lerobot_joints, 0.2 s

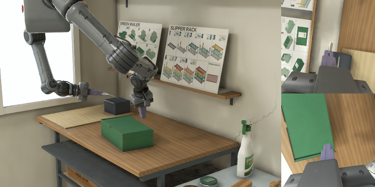R joints 42 29 -80 92 -46 -31 21, 407 -16 153, 15 38 -91, 95 22 24, 0. L joints -32 48 -44 80 65 19 -29, 270 447 161, 99 2 -16, -16 -2 -99, 0. Torso joints 681. Base. Camera -10 -1869 695, 21 95 -23, 98 -22 0
{"right_j1.pos": 42.3, "right_j2.pos": 29.5, "right_j3.pos": -80.3, "right_j4.pos": 92.4, "right_j5.pos": -45.9, "right_j6.pos": -30.5, "right_j7.pos": 21.4, "right_grip.pos": 0, "left_j1.pos": -32.4, "left_j2.pos": 48.4, "left_j3.pos": -43.5, "left_j4.pos": 80.1, "left_j5.pos": 64.7, "left_j6.pos": 18.7, "left_j7.pos": -28.8, "left_grip.pos": 0, "t1.pos": 681.2, "forward.pos": 0.0, "left.pos": 0.0, "turn_left.pos": 0.0}

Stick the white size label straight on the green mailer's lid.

{"right_j1.pos": 42.3, "right_j2.pos": 29.4, "right_j3.pos": -80.3, "right_j4.pos": 92.4, "right_j5.pos": -45.9, "right_j6.pos": -30.6, "right_j7.pos": 21.4, "right_grip.pos": 0, "left_j1.pos": -31.6, "left_j2.pos": 45.6, "left_j3.pos": -46.3, "left_j4.pos": 83.8, "left_j5.pos": 64.7, "left_j6.pos": 19.3, "left_j7.pos": -34.8, "left_grip.pos": 0, "t1.pos": 681.3, "forward.pos": 0.0, "left.pos": 0.1, "turn_left.pos": 0.0}
